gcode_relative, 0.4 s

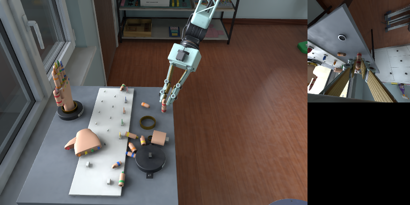R 697 -395 835, 38 66 -64, -86 50 1, 18. Base. Camera 741 404 1544, 1 -74 -67, -100 -2 1

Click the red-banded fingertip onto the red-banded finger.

G91 G1 X0.0 Y0.9 Z-3.8 A0.0 B0.0 C0.0 S0.0
